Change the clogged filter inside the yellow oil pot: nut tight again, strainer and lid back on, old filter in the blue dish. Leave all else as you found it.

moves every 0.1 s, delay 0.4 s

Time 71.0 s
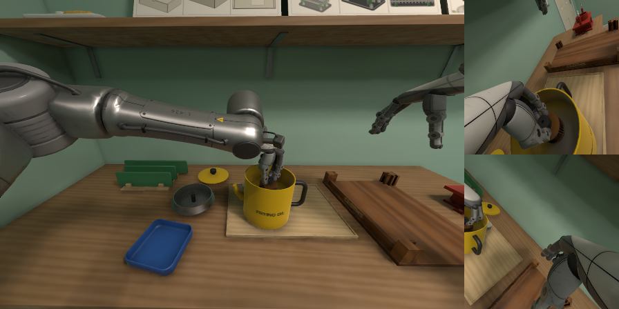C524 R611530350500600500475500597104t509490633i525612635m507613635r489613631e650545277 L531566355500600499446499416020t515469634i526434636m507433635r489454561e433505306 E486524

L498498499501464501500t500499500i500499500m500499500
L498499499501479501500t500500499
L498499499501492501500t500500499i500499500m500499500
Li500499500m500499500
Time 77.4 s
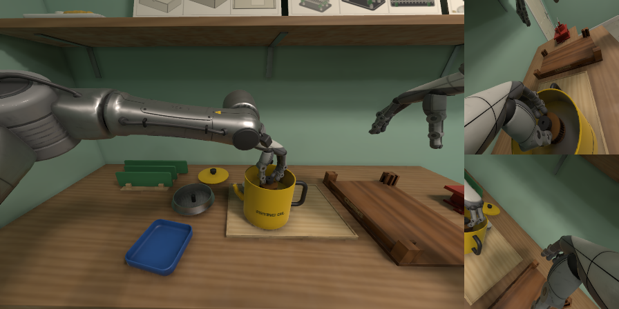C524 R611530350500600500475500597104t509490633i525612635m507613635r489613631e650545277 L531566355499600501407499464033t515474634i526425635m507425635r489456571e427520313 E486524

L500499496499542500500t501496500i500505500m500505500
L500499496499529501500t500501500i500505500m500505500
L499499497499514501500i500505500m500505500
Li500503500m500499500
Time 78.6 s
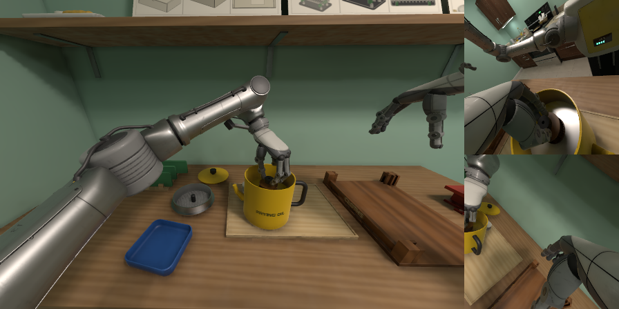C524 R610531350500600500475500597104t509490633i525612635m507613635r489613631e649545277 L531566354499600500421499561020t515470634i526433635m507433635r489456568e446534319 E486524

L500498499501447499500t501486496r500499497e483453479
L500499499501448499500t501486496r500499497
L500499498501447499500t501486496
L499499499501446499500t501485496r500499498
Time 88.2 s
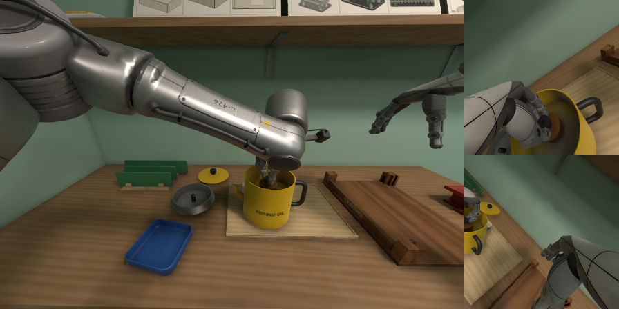C524 R610531350500600500475500597104t509490633i525612635m507613635r489613631e649545277 L530566355501600500524499403020t515469634i526433636m506433635r488454560e455493298 E486524

Lt500501500i500497500m500497500
Lt499505500i500493500m500494500r500501502
Lm500494500r501502506
Lt500503500r501502508
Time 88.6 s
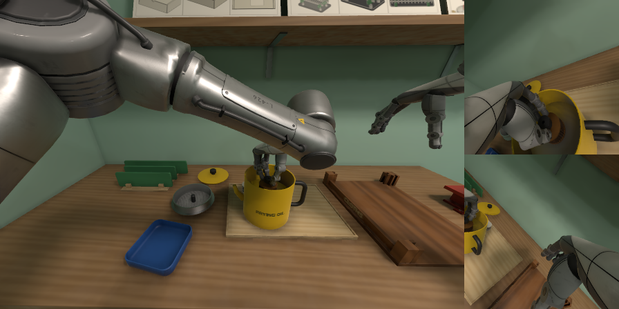C524 R610531350500600500475500597104t509490633i525612635m507613635r489613631e649545277 L530566355500600500547500412024t515471634i526431636m506432635r488454560e461493297 E486524

L500499498500501500500t500499500r500502507
L500499499500510500500m501500500r500501505
L499499499500522500500
L499499499500536500500t500499500e464504508
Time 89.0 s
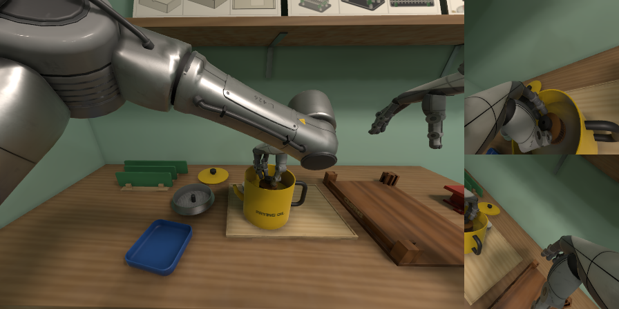C524 R610531350500600500475500597104t509490633i525612635m507613635r489613631e649545277 L530566355500600501547501412035t514476634i526425636m506425636r489455564e461493297 E486524

L499499499500548500500r500500501
L500498498500553500500
L500499498499554499500e452525515
L500499499499554499500i500501500
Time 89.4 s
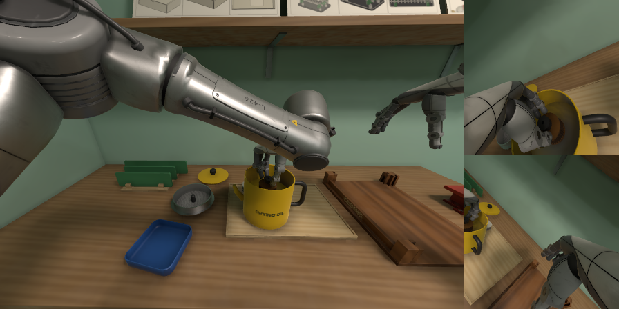C524 R610531350500600500475500597104t509490633i525612635m507613635r489613631e649545277 L530566355499600500525501403034t514474634i526424636m507425636r489457571e452493299 E486524

L500498499500553499500
L500498499500552499500e478548523
L499499499499552499500
L499500499499552499500
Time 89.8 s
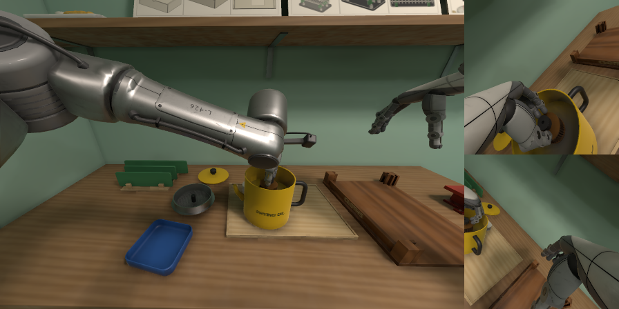C524 R611530350500600500475500597104t509490633i525612635m507613635r489613631e650545277 L531566355498600500450499413033t515474634i526424636m507425635r489457571e432502305 E486524

L500499498499554499500i500502500m500501500
L500499497499555500500t501496500i500506500m500505500
L500499497499554500500i500507500m500505500
L500499497499547500500t501496500i500507499m500506499
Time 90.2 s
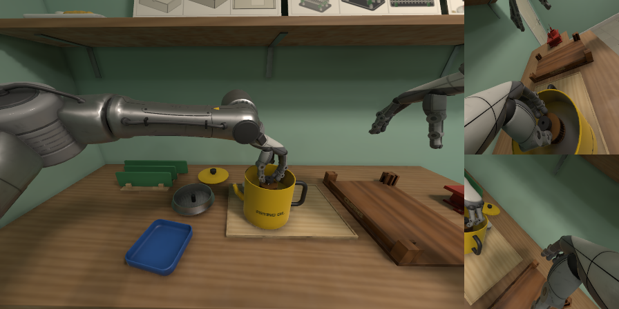C524 R611530350500600500475500597104t509490633i525612635m507613635r489613631e650545277 L531565355498600501404499473033t515474634i526425636m507425635r489457571e428522314 E486524

L500499497499536501500t500501500i500507500m500506500
L499499497499522501500i499501500
Lm500505500
Lt501493499i499504499m500500499
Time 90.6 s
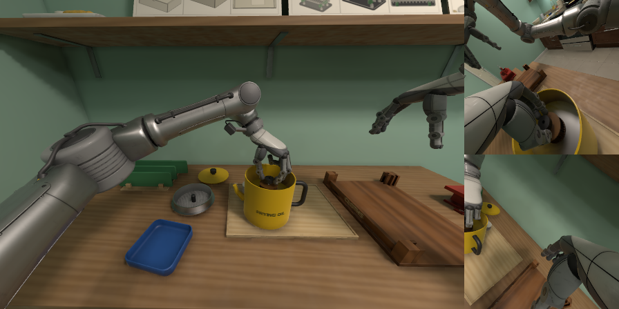C524 R611531350500600500475500597104t509490633i525612635m507613635r489613631e650545277 L531565355500600501413500550025t515471634i526431636m507430635r489457571e445535319 E486524

Lt501487498i499507498m499502498r500500497
L499500498500492500500t501486497i499508498m499504498e494497501
L499499498500481500500t501489498i499507498r500500497
L499499499501467500500t501489497r500500497
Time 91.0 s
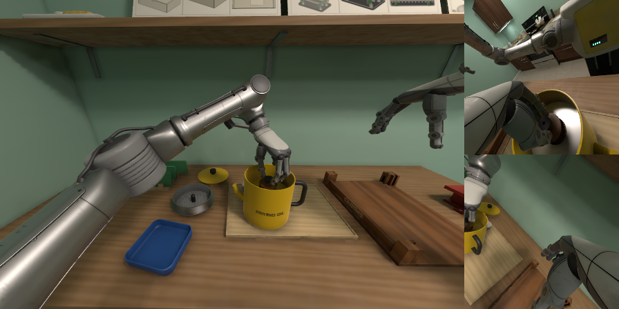C524 R610531350500600500475500597104t509490633i525612635m507613635r489613631e649545277 L531565354500600500430500571024t515473634i525433636m507434636r489457571e453535319 E486524

L499499499501454500500t501487497i499507498m500504498r500500497e452489497
L499499499500447499500t501486496i499508497r500500497
L499499499500446498500t501485496i498509497m500505498r500499497e461467485
L499499499501447498500t501486496r500499497
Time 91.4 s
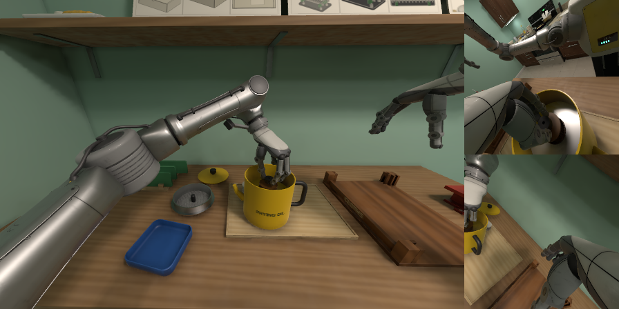C524 R610531350500600500475500597104t509490633i525612635m507613635r489613631e649545277 L531565354499600500417499556021t515471634i526434636m506434635r489457568e443534319 E486524

L499499498501447499500t501486496r500499497
L499499498501447499500t501486496r500499498
L499499498501447499500t501486496r500499498
L499499498501446499500t501486497r500498499
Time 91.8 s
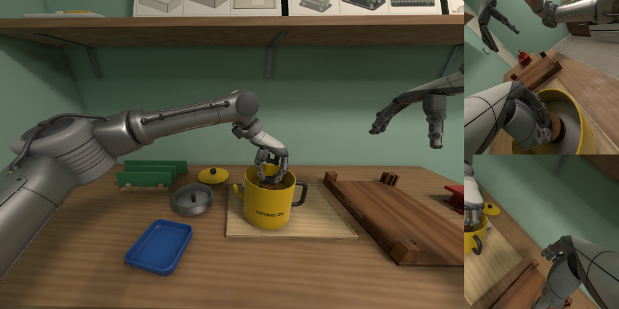C524 R611530350500600500475500597104t509490633i525612635m507613635r489613631e650545277 L531565355499600500402499482020t515470634i526434636m506434635r489456564e427519313 E486524

L499499498501446499500t500486497e542471486
L499499499501445500500t500486497
L499499499501445501500t500487497
L499499498501453501500t500493498i499504499m500502499e555489488
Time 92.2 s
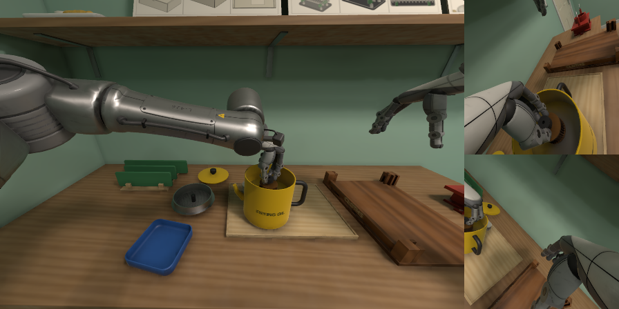C524 R611530350500600500475500597104t509490633i525612635m507613635r489613631e650545277 L531565355499600499444499417020t515470634i526434636m506434635r489455561e433502305 E486524

L500499498501463501500t500499500i500499500m500499500
L499499498501477501500t500500499
L499499499501490501500t500501500i500499500m500499500
Li500499500m500499500
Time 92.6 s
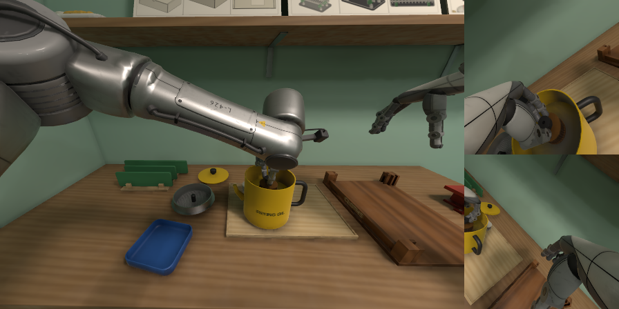C524 R611530350500600500475500597104t509490633i525612635m507613635r489613631e649545277 L530565355501600499520499402020t515470634i526434636m506434635r489453560e454494300 E486524

Lt500501500i500498500m500498500
L500499498500507501500t499504500i500494500m500494500r500501501
L500499498500518501500t499505500i500492500m500493500r500502505
L499499499500532500500t500502500i500495500r500501506
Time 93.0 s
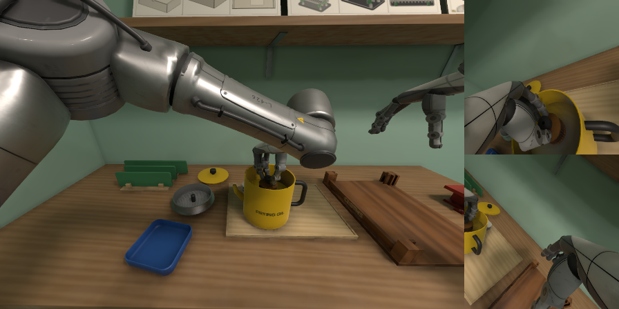C524 R610530350500600500475500597104t509490633i525612635m507613635r489613631e649545277 L530565355501600500547500412024t515472634i526433636m506433635r489453560e460494298 E486524

L499499499500545499500t500499500r500501506e453510512
L499499499500553499500t500497500r500501505
L499499498500555500500r500501504
L500499498499555500500e458528515
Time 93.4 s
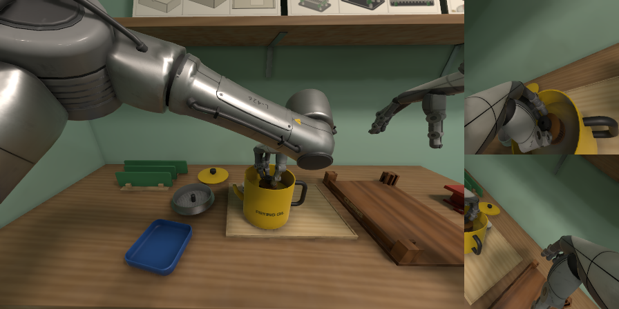C524 R610531350500600500475500597104t509490633i525612635m507613635r489613631e649545277 L530565355499600501530501405035t514477634i526425636m506426635r489455564e453494300 E486524

L500499498499555499500
L500499499499554498500
L499499499499552499500
L500499499500552499500
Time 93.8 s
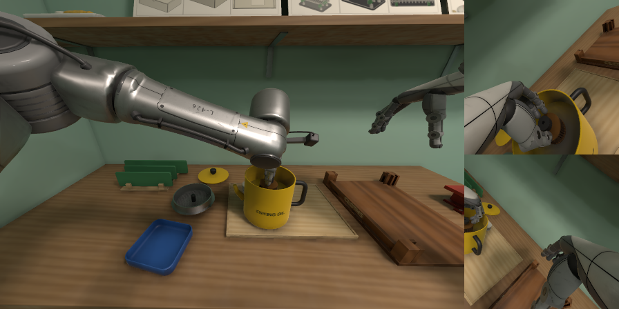C524 R610530350500600500475500597104t509490633i525612635m507613635r489613631e650545277 L531565355498600501455500411033t514474634i526425636m506425635r489456570e433503305 E486524

L500499498499553499500r500500501
L500499498499555500500t501496500i500506499m500503500
L500499497499556500500t501495500i500507499m500505500e552528512
L500500496499549500500t501495500i500506500
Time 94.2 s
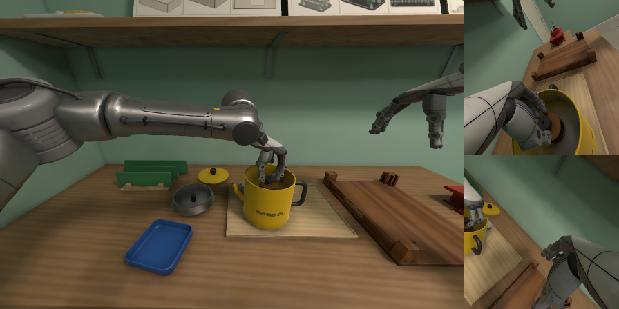C524 R611530350500600500475500597104t509490633i525612635m507613635r489613631e650545277 L531565355498600501405499470033t515474634i526425636m506425635r489456571e427520313 E486524

L499500496499538501500t500498500i500504500m500505500
L499500497499524501500t500500499i500505500m500505500
L499499497499511501500i500501500m500505500
L499499498m500502500
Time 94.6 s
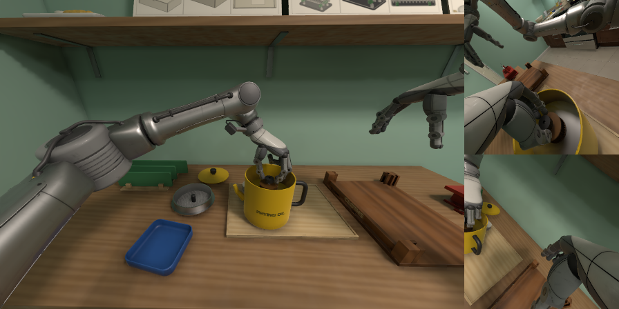C524 R611531350500600500475500597104t509490633i525612635m507613635r489613631e650545277 L531565355500600502412500547025t515471634i526430635m506429635r489456572e444533319 E486524

Lt501492499i499503499m500501499r500500499
L499499498500494500500t501488498i499506498m500503498r500500497
L499499498500483500500t501488498e481496501
L500499499500470500500t501489498r500500497
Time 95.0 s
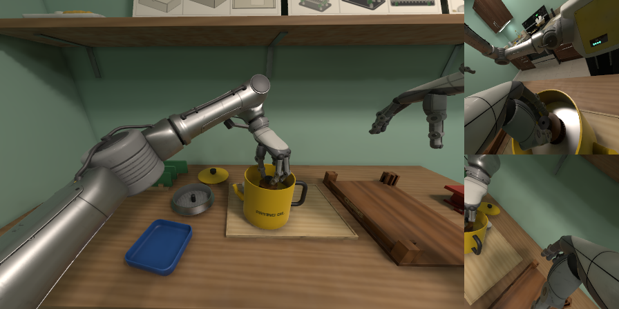C524 R610531350500600500475500597104t509490633i525612635m507613635r489613631e649545277 L531565354501600501429500571023t515472634i526433636m506433636r489456572e452534319 E486524

L500499499500456500500t501488497m500504498r500500497
L499499499501448499500t501487497i498507498m500505498r500500497e451480492
L499499499501446498500t501486496r500500497
L499499499501446498500t501485496i498508498m500505498r500499497e473455480
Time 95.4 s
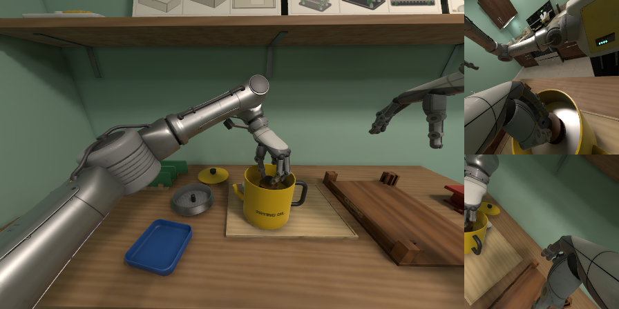C524 R610531350500600500475500597104t509490633i525612635m507613635r489613631e649545277 L531565354500600500422499563021t515470634i526434635m506433635r489456569e449533319 E486524

L500499499501447498500t501485496r500499497
L500499499501448498500t501486496r500499497
L499499499501448499500t501485496
L499499499501448499500t501485496r500499498
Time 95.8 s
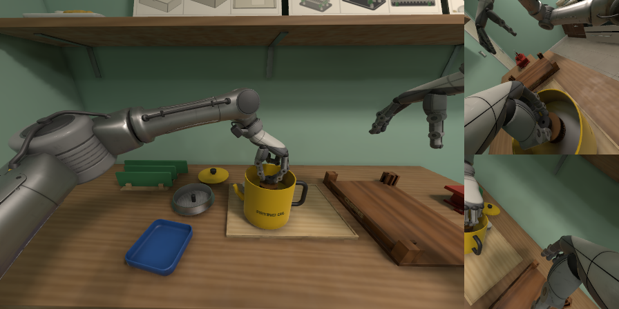C524 R611530350500600500475500597104t509490633i525612635m507613635r489613631e650545277 L531565355498600500401498486020t515470634i526433635m507434635r489456565e428519313 E486524

L499499499501447499500t501486496e540469483
L499499499501446500500t501486496r500499499
L499499499501445501500t501486496
L499499499501449501500t500491498i499505498m500503499e558489486
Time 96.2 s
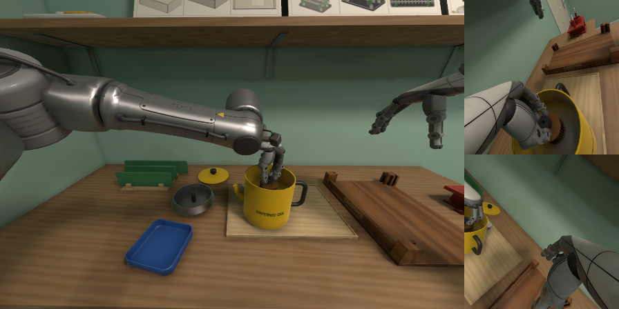C524 R611531350500600500475500597104t509490633i525612635m507613635r489613631e650545277 L531565355499600499440499420020t515470634i526434636m507434635r489455561e433500304 E486524

L499499499501460501500t500498500i500501500m500501500
L499499498501473501500t500501500i500499500m500499500e532504498
L499499498501487501500i500499500
L499499499500496501500i500499500m500499500
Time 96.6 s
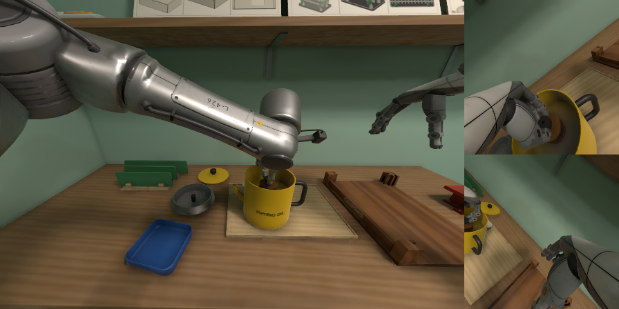C524 R611531350500600500475500597104t509490633i525612635m507613635r489613631e649545277 L530565355501600500515499401020t515470634i526434636m507434635r489454560e454491297 E486524

Lt500501500i500499500m500499500
Lt500503500i500496500m500496500
Lt499505500i500492500m500494500r500502505
Lt500503500i500494500m500495500
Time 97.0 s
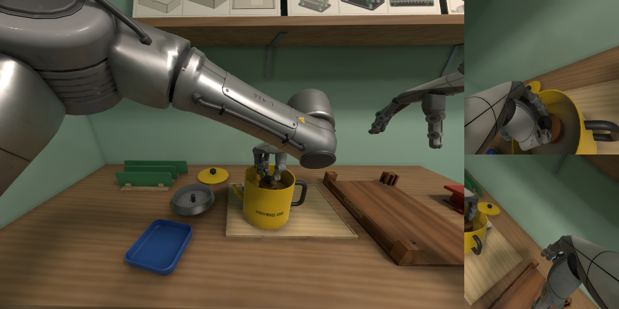C524 R610531350500600500475500597104t509490633i525612635m507613635r489613631e649545277 L530565355500600500547500412024t515472634i526432636m507432635r489453560e461492296 E486524

Lt500499500r500501506
L499499498500506500500m500498501r500501506
L500499498500517500500r500501505
L499499499500530500500m500499500r500501503
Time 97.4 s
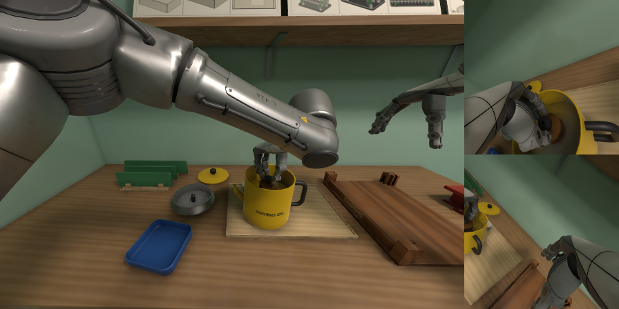C524 R610531350500600500475500597104t509490633i525612635m507613635r489613631e649545277 L530565355500600500547500412033t514476634i526426636m507427635r489455563e462492296 E486524

L499500499500544500500r500500502
L499499499500552499500e447516515
L499499499500554499500
L500499498500554499500
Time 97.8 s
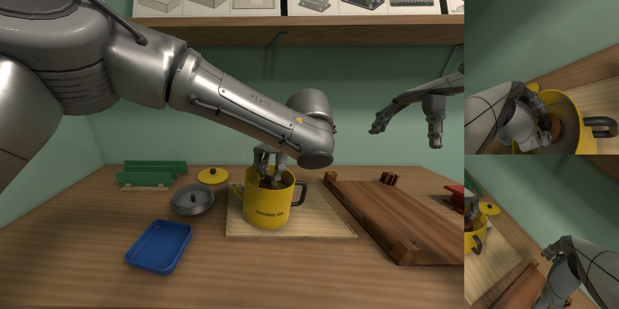C524 R610531350500600500475500597104t509490633i525612635m507613635r489613631e649545277 L530565355499600500531500405033t515474634i526425636m507425636r489456570e454493298 E486524

L500499498499554499500
L500499499499552499500
L500499499500551499500e486554525
L499499499500552499500
